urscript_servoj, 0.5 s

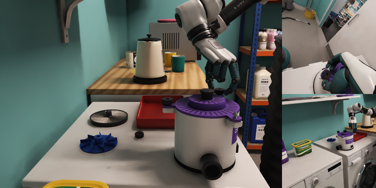R joints 9 50 111 80 -84 -41, 415 -332 171, -1 -1 -100, 47 88 -1, 38, tips 15 20 124, 24 73 125, 6 73 125, -10 42 60, -22 40 54. Torso joints 460. Base. Camera 1108 -276 354, -88 -38 -28, -38 92 -3
servoj([0.1491, 0.8807, 1.9381, 1.3891, -1.4695, -0.7133])
rq_move(155)
set_thumb([0.015, 0.020, 0.124])
set_index([0.024, 0.073, 0.125])
set_middle([0.006, 0.073, 0.125])
set_ring([-0.010, 0.042, 0.060])
set_little([-0.022, 0.040, 0.054])
set_torso([0.460])
set_base([0.000, 0.000, 0.0000])

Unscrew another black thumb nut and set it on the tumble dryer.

servoj([-0.0633, 0.7328, 2.2192, 0.6054, -1.3694, 0.3100])
set_thumb([0.015, 0.020, 0.125])
set_ring([-0.010, 0.041, 0.065])
set_little([-0.021, 0.039, 0.059])
set_base([0.000, 0.000, -0.0004])
